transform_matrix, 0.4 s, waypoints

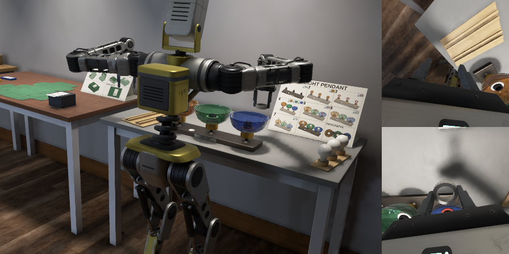R 478 -180 169, 1 0 -100, 18 -98 0, 54. L 250 469 197, 0 0 -100, 60 -80 0, 66. Base. Camera -1179 -831 599, 81 51 -30, 54 -84 5
right matrix: 0.984 0.176 0.010 0.478 0.176 -0.984 0.003 -0.180 0.010 -0.001 -1.000 0.169; gripper: 0.054
left matrix: 0.802 0.598 -0.004 0.250 0.598 -0.802 -0.002 0.469 -0.004 0.000 -1.000 0.197; gripper: 0.066
base: 0.000 0.000 0.000

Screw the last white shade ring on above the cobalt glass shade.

right matrix: 0.816 0.579 -0.001 0.364 0.579 -0.816 0.000 -0.183 -0.001 -0.001 -1.000 0.187; gripper: 0.044
left matrix: 0.802 0.598 -0.004 0.250 0.598 -0.802 -0.002 0.469 -0.004 -0.001 -1.000 0.197
